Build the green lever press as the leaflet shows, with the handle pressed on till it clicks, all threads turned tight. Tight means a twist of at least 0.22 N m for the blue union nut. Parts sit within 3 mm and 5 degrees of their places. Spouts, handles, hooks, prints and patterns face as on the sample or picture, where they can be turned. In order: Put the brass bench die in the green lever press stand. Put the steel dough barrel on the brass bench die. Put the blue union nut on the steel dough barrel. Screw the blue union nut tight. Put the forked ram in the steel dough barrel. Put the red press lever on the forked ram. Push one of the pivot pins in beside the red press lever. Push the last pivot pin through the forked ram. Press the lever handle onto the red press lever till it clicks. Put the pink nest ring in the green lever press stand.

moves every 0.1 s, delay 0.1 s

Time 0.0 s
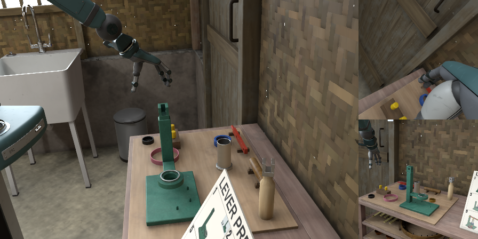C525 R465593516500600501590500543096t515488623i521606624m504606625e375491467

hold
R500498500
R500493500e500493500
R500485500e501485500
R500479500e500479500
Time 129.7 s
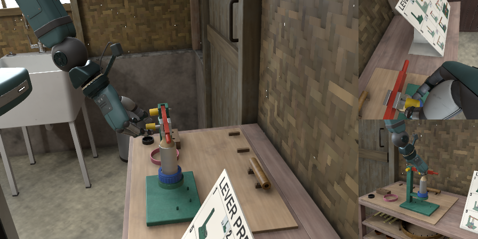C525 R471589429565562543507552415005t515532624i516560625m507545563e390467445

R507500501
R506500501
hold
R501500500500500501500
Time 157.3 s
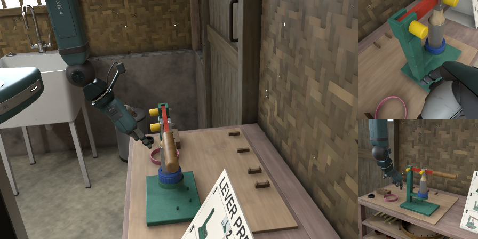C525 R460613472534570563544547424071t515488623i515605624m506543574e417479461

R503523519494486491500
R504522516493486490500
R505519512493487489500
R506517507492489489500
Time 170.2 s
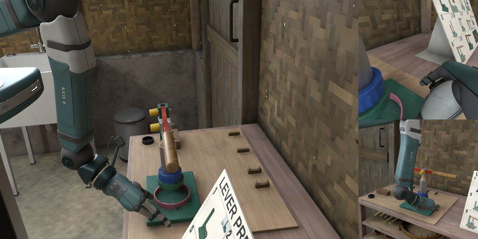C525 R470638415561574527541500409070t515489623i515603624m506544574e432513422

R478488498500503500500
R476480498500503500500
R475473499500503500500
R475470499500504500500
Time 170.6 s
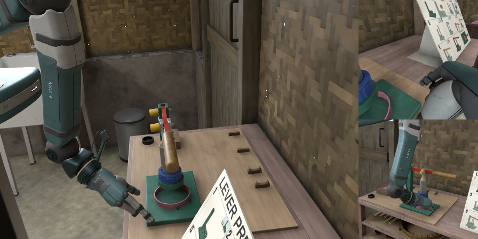C525 R461631414562575525537500407070t515489623i515603624m506544574e427506420

R477471499500504500500
R483477499
R489485499500502500500
R494493500
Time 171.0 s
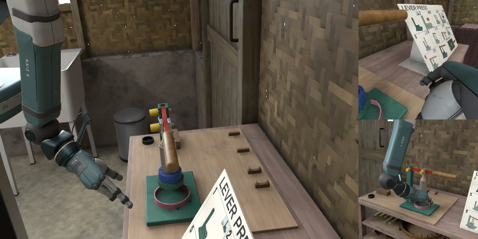C525 R452620413563575522533500406070t515489623i515603624m506544574e421496420

R498498500
hold
hold
hold
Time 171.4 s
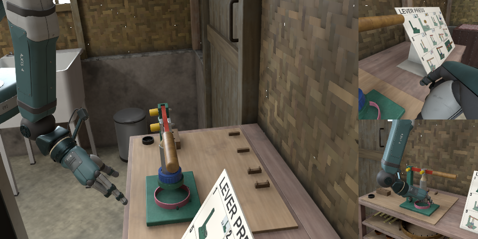C525 R451619413563574521532500405070t515489623i515603624m506544574e421495420

hold
hold
hold
hold
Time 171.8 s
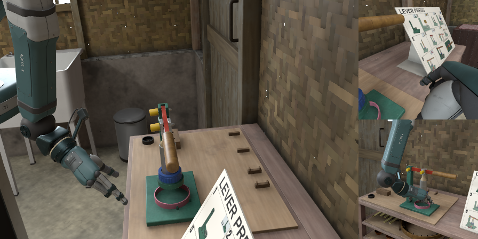C525 R451619413563574521532500405070t515489623i515603624m506544574e421495420

hold
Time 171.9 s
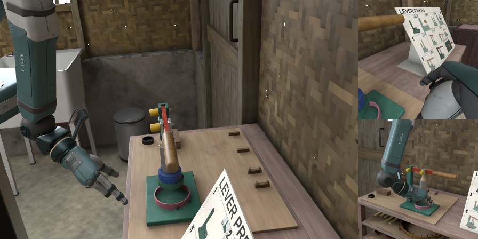C525 R451619413563574521532500405070t515489623i515603624m506544574e421495420

hold
hold
hold
hold
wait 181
done
